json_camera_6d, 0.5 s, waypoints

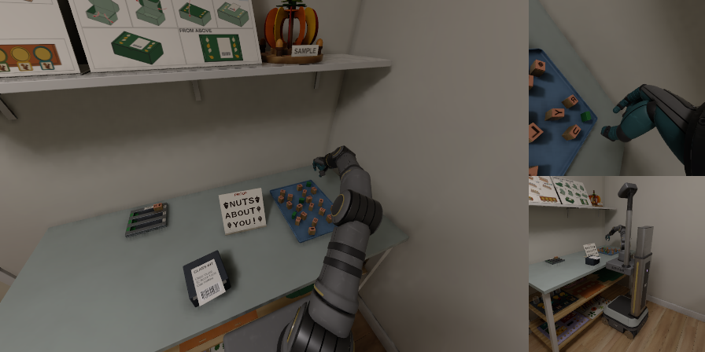R 258 -19 884, 10 64 76, -39 -68 62, 18, tips 13 18 105, 12 61 106, 5 36 62. Base. Camera 677, 0 -79 -62
{"arm": {"position": [0.258, -0.019, 0.884], "rotation": [-0.916, 0.357, -0.185, -0.390, -0.679, 0.622], "gripper": 0.018, "thumb": [0.013, 0.018, 0.105], "index": [0.012, 0.061, 0.106], "middle": [0.005, 0.036, 0.062]}, "base": [0.000, 0.000, 0.000]}

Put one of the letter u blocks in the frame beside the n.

{"arm": {"position": [0.259, 0.065, 0.955], "rotation": [-0.915, 0.358, -0.184, -0.391, -0.679, 0.622], "gripper": 0.018, "thumb": [0.012, 0.018, 0.105], "index": [0.012, 0.061, 0.106], "middle": [0.005, 0.036, 0.063]}, "base": [0.000, 0.000, 0.000]}
